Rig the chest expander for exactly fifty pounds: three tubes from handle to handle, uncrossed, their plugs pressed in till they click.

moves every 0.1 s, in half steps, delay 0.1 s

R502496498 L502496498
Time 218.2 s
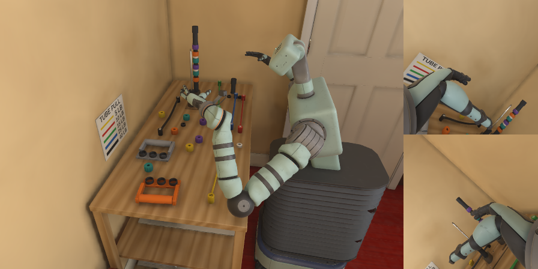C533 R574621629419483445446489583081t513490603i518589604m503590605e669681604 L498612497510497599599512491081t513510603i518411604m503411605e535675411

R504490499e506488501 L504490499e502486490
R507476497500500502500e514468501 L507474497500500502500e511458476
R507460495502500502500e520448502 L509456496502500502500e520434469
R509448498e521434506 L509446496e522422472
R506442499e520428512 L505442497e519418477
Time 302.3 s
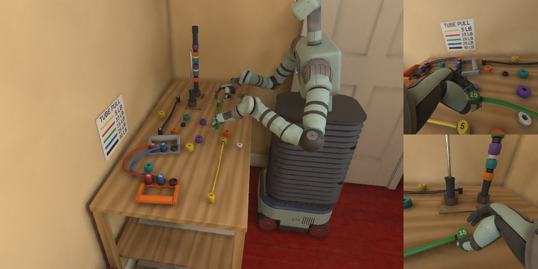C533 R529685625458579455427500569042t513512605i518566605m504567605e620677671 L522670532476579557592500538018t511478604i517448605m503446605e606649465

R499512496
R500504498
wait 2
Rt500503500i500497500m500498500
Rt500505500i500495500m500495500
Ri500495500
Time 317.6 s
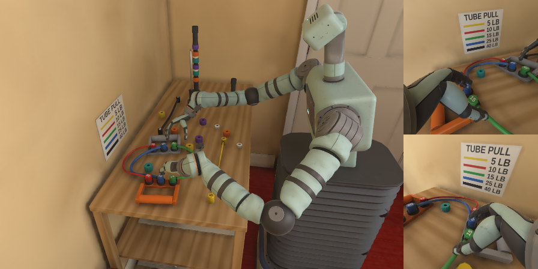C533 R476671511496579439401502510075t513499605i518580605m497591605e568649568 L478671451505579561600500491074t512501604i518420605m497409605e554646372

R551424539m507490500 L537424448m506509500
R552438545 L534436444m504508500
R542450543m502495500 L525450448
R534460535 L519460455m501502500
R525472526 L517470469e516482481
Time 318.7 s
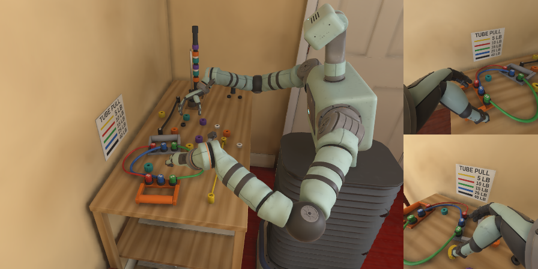C533 R490652524496579438400503510071t513498604i518580605m503581605e576642584 L487652435506579561600500490070t512502604i518420605m503419605e563632357

hold
R502500500
hold
hold
R504498501
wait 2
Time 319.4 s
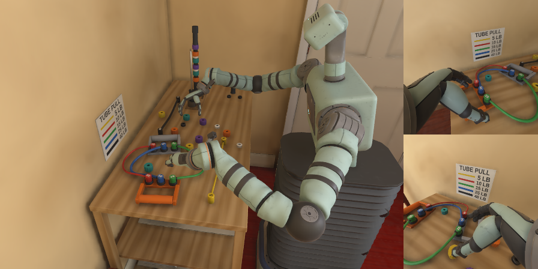C533 R490652524496579438401503510071t513498604i518580605m503581605e576643584 L487652435506579561600500490070t512502604i518420605m503419605e563632357

R502498500
hold
hold
hold
hold
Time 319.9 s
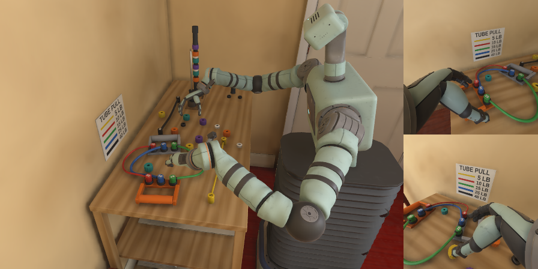C533 R490652524496579438400503510071t513498604i518580605m503581605e576643584 L487652435506579561600500490070t512502604i518420605m503419605e563632357

hold
hold
hold
hold
hold
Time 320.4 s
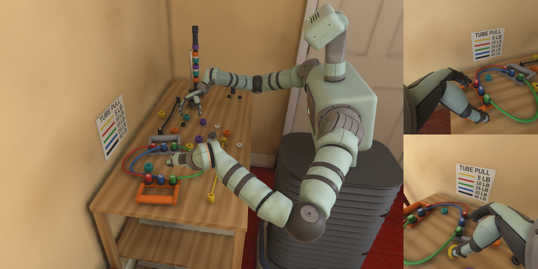C533 R490652524496579438400503510071t513498604i518580605m503581605e576643584 L487652435506579561600500490070t512502604i518420605m503419605e563632357

done
